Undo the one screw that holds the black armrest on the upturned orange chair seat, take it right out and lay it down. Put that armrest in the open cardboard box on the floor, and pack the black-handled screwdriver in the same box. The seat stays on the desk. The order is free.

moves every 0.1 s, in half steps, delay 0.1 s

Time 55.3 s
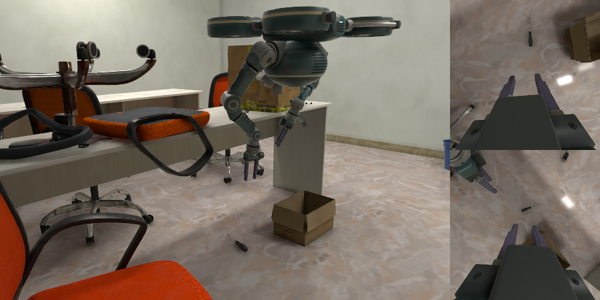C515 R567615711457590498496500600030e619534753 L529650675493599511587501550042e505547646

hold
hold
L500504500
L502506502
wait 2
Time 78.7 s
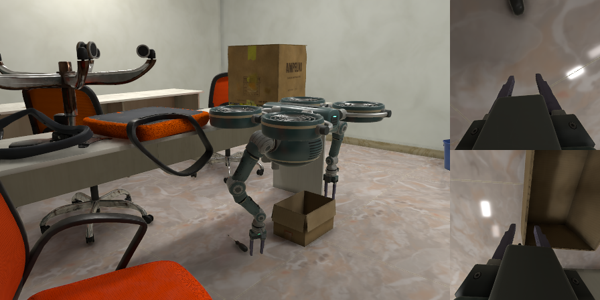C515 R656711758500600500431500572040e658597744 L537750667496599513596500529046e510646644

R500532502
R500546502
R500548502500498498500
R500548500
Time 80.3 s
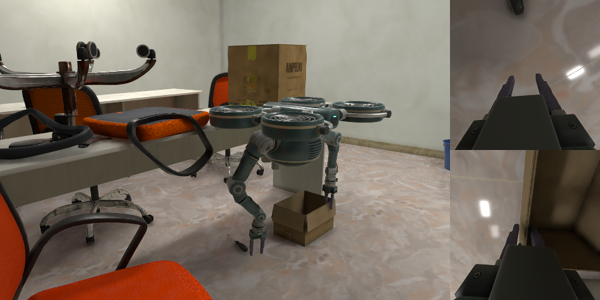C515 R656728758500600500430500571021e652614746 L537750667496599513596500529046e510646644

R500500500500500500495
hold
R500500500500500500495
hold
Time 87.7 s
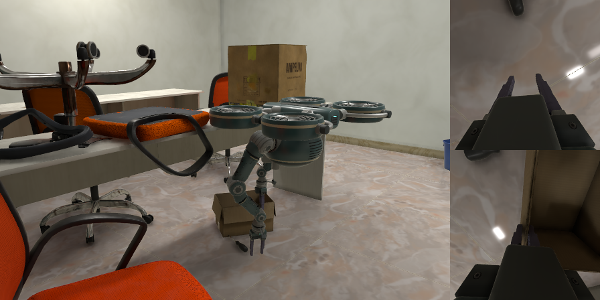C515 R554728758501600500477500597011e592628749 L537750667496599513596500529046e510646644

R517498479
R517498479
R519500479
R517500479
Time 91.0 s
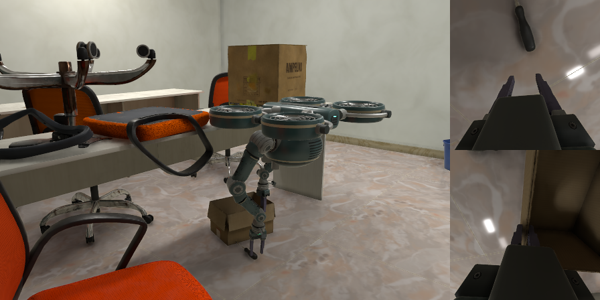C515 R555728749501600500452500588011e592627750 L537750667496599513596500529046e510646644

R513498476500500502500
R515500478
R515500478
R517498479500500502500
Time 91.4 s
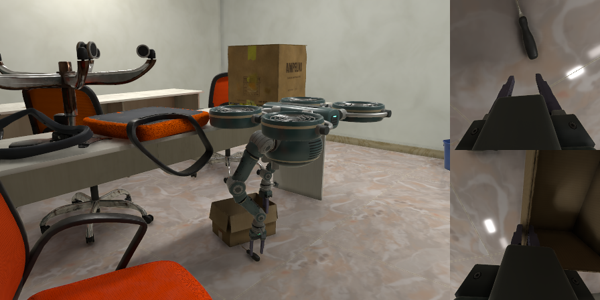C515 R558728744501600500452500588011e595627751 L537750667496599513596500529046e510646644

R517498479
R517498479500502502500
R515500478
R515500478
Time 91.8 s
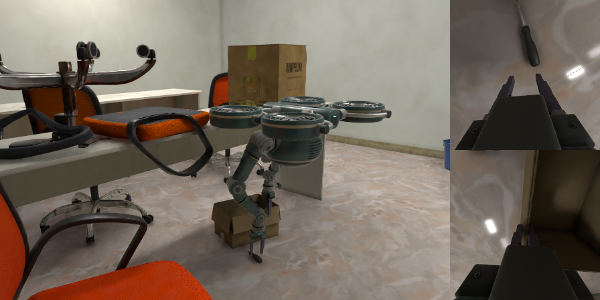C515 R562728740501600500454500589011e597627752 L537750667496599513596500529046e510646644

R515500478
R513498478e506498504
R508498486
hold
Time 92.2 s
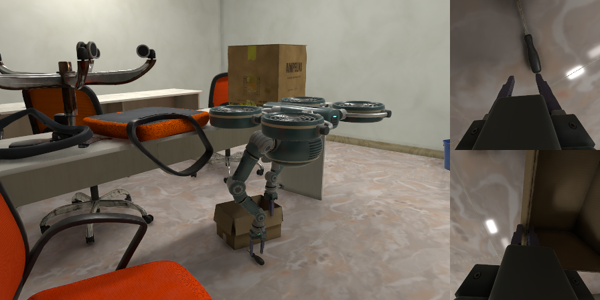C515 R564728736501600500453501589011e598627752 L537750667496599513596500529046e510646644

hold
hold
R497500522
R499500540
R512498556
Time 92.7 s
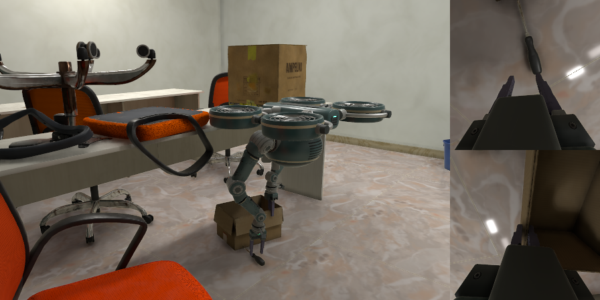C515 R564728737501600499453501588011e599626753 L537750667496599513596500529046e510646644

R528498561
R552500560504500500500
R568500552
R579500543502498500500
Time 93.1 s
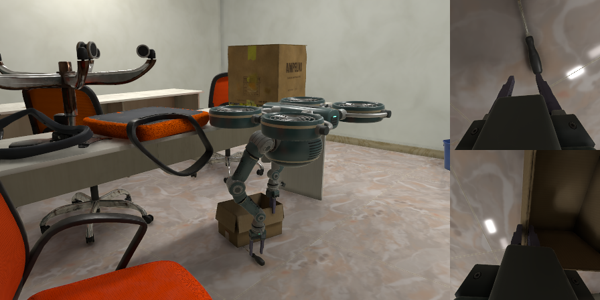C515 R571728747500600499452500588011e606624756 L536750667496599513596500529046e510646644

R579498541
R579498535502496500500
R581498531502496500500
R583500523502492500500
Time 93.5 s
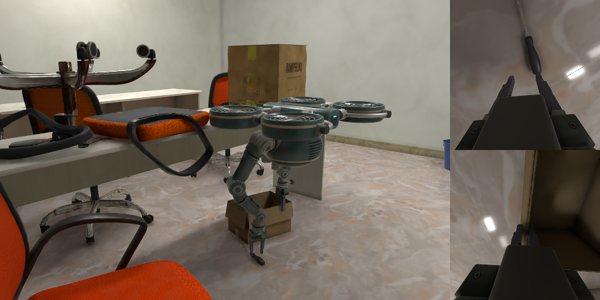C515 R587728755500600500450500587011e618620758 L537750667496599513596500529046e510646644

R586500515500492500500 L502500502
R586500509500492500500e564490490 L504504508502496498500
R586498505502492500500e569490484 L507508516504490496500
R590498503502492500500 L513512526506484492500
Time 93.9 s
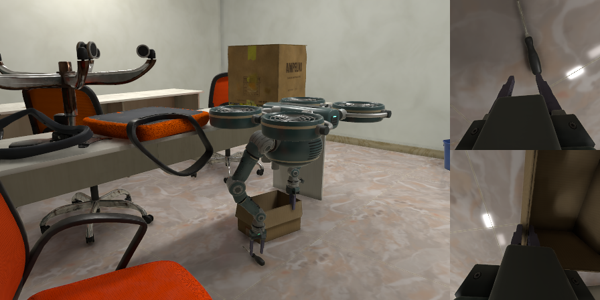C515 R604728757500600499445500583011e630618757 L537751668496599514595499531046e511646644

R588500503500492500500 L517512535508480490500
R588500505500490500500 L517514539510480490500
R588500505502492500500 L513512536508480492500
R590500503502492500500 L511510526506484494500
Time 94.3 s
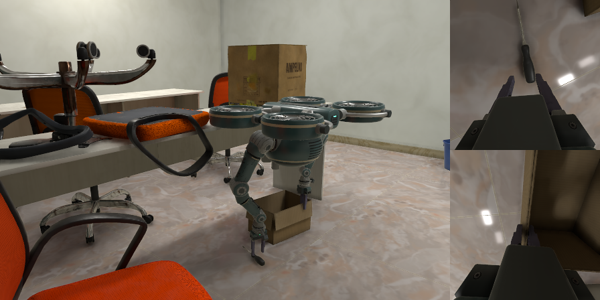C515 R621728758500600500439500579011e639614755 L540753675500598520590491542046e516648645

R590500503500492500500 L509506520504490494500
R590500503500490498500 L506504510504494496500
R592498503500490498500
R588500503502492498500 L502500500500500500500
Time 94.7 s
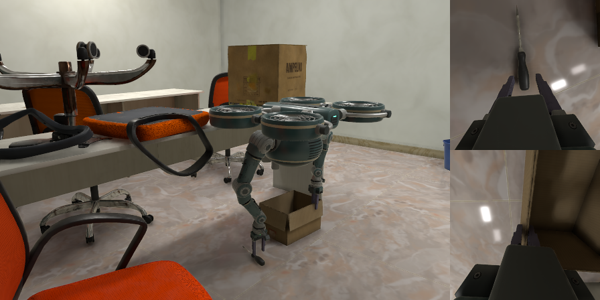C515 R638728758500600500434500575012e643613753 L541755678502597522587487548046e518649646

R586498505502492500500
R570498504500492500500
R552500506500494498529e504508494
R524500503
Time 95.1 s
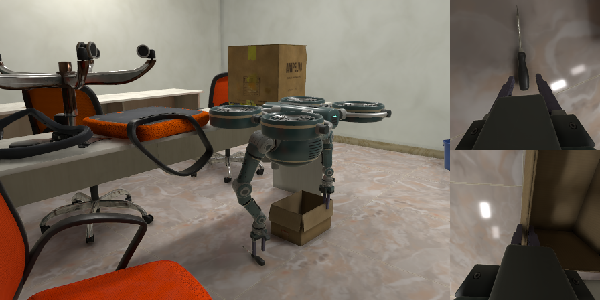C515 R654728758500600500430500571011e643614752 L541755678502598522587487548046e517649646

hold
hold
hold
hold
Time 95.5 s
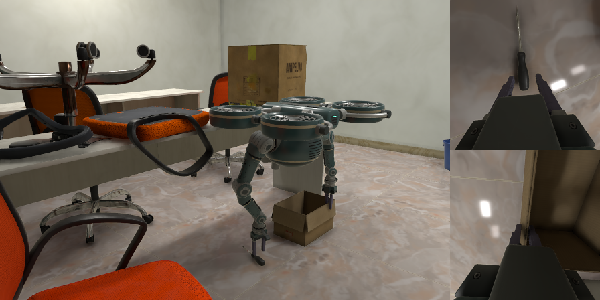C515 R656728758500600500430500571025e645614752 L541754678502598522587487548046e517649646

hold
hold
R500500500
hold
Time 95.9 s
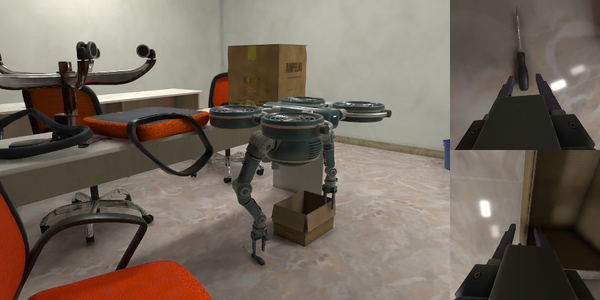C515 R656728758500600500430500571040e645614751 L541755678502598522587487548046e517649646

hold
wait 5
Re510500494
hold
Re514500490
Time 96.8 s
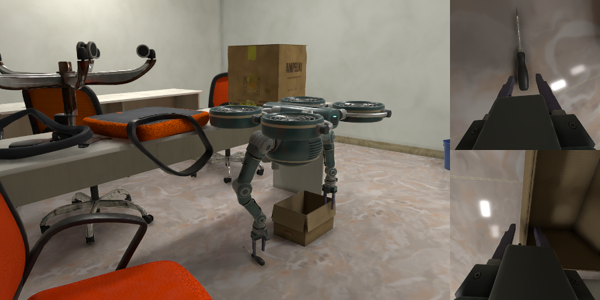C515 R656728758500600500430500571040e646614751 L541755678502598522587487548046e517649646

hold
hold
Re510502492
L500500500
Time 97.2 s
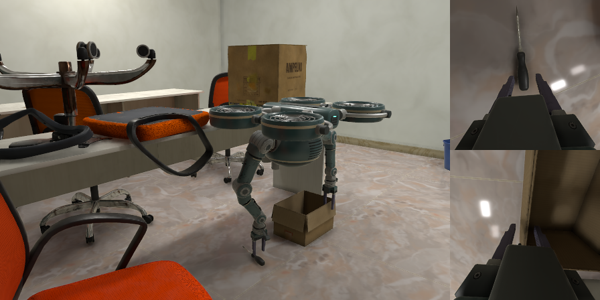C515 R656728758500600500430500571040e647614750 L541755678502598522587487548046e517649646

hold
hold
Re510500492
hold
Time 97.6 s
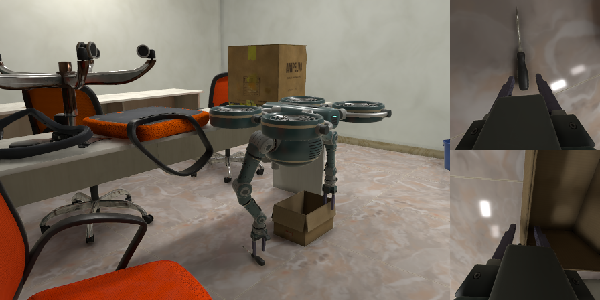C515 R656728758500600500430500571040e648614749 L541755678502598522587487548046e517649646

hold
Re510500490
hold
Re512504488
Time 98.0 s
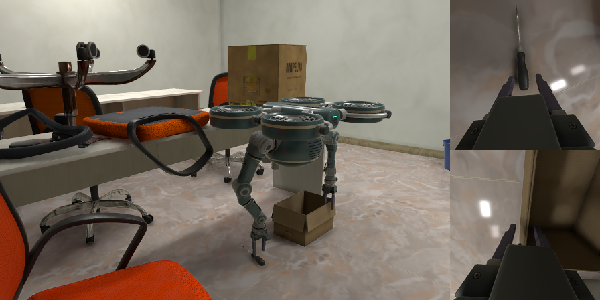C515 R656728758500600500430500571040e650614747 L541754678502598522587487548046e517649646

R500492500
R502472500
R498448502
R500428502
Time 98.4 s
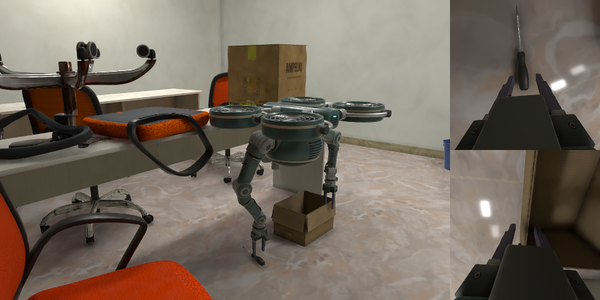C515 R656724758500600500430500571040e653608747 L541755678502598522587487548046e517649646

R500422498
R500436496
R498456498
hold
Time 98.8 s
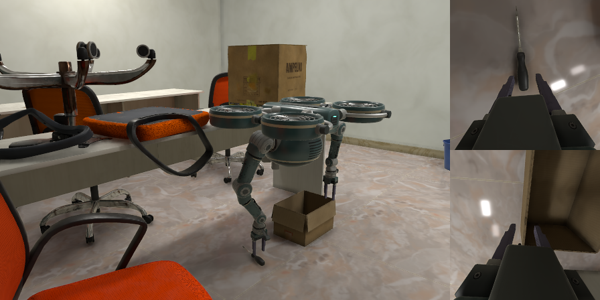C515 R656711759501600500430500571040e658596744 L541755678502598522587487548046e517649646

R496494500
R498500500
hold
hold
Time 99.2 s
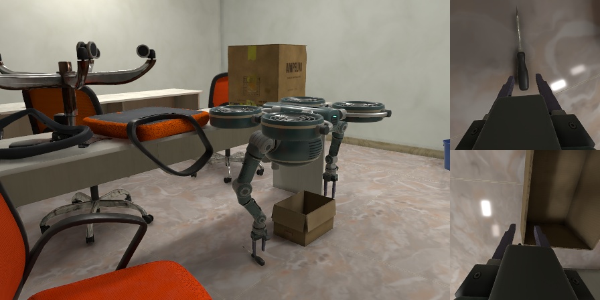C515 R656709758500600500430500571040e658595744 L541755678502598522587487548046e517649646

hold
R500500498
R500500498 L502500500
hold
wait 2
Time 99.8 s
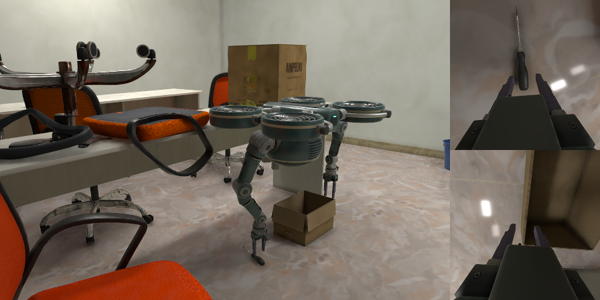C515 R656709758500600500430500571040e658595744 L541755678502598522587487548046e517649646

hold
R500504500 L500502502
R500512500e498510502 L500512500e500510502
R500520500e498518502 L500520500e500520502
R500520500e500520500 L498520500e498522500
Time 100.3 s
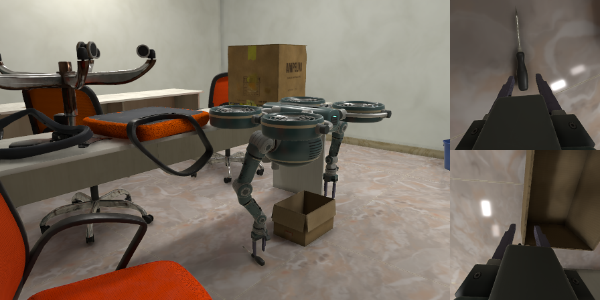C515 R656711758500600500430500571040e658597744 L542756678502598522587487548046e518651646

L498510500e498510500
R500502500 Le500504500
hold
hold
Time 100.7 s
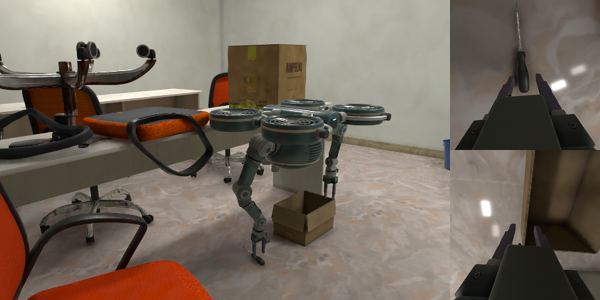C515 R656712758500600500430500571040e658599744 L541758678502598522587487548046e518652646

L500514500
L500530500
L500536500502500500500
L502530500
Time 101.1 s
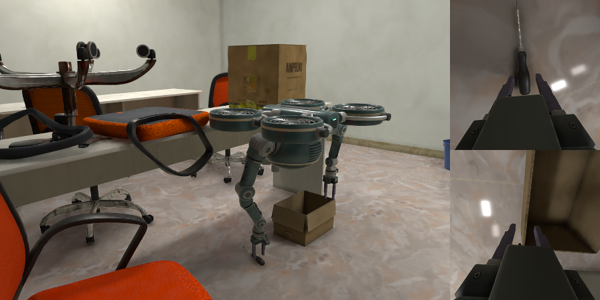C515 R656713758500600500430500571040e658599744 L541762678502597523587487548046e523654647

L502518498
hold
hold
hold
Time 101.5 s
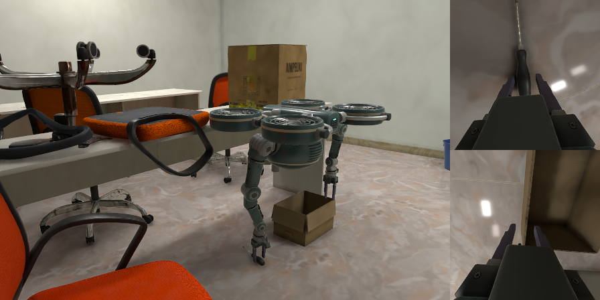C515 R656712758500600500430500571040e658599744 L542765678502597523587487548046e528655648

hold
hold
L500502500
L500506500
L500508500
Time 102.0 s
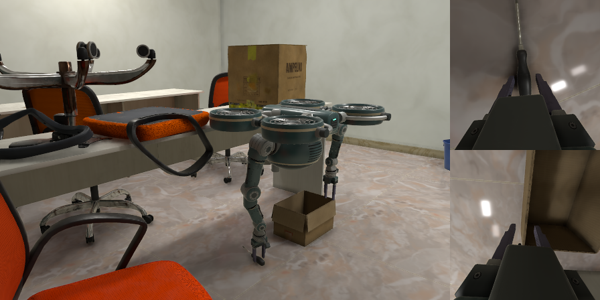C515 R656712758500600500430500571040e658599744 L541765678502597523587487548046e529655648

L500508500
L500506500
L500506500
L500504500
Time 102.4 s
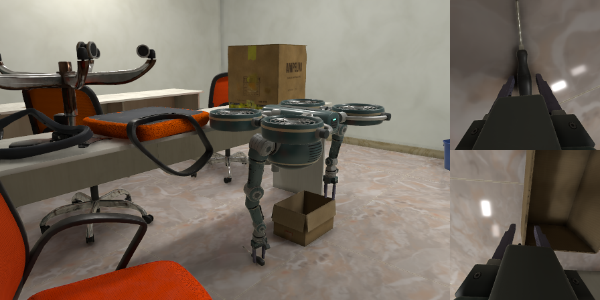C515 R656712758500600500430500571040e658599744 L541766678502597523587487548046e533655650

hold
hold
hold
L500500500500500500460
L500500500500500500460
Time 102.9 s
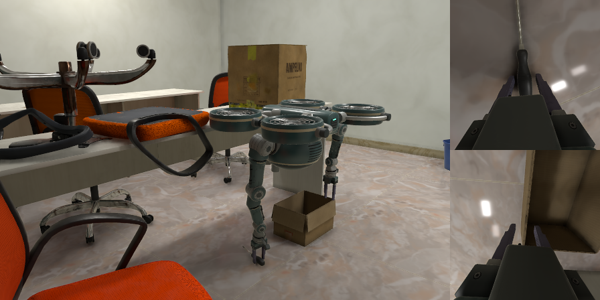C515 R656713758500600500430500571040e658599744 L541767678502597523587487548046e534655650

L500500500500500500460
L500500500500500500460
hold
hold
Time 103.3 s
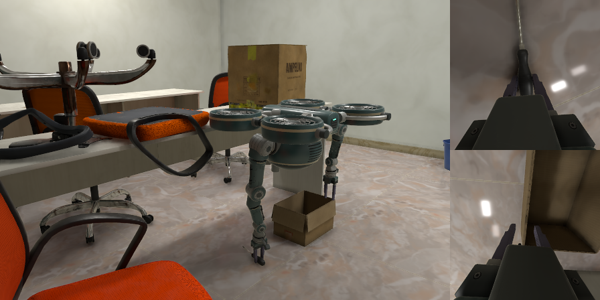C515 R656712758500600500430500571040e658599744 L541767678502597523587487548031e534655650

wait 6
L504488496
L508472492
L508458486
L511452484e435486474
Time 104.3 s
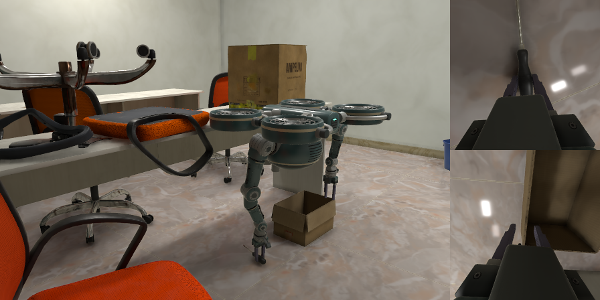C515 R656712758500600500430500571040e658599744 L542762676501597523587488548031e524654646

L512454486
L514460490
L510474494
L506488498
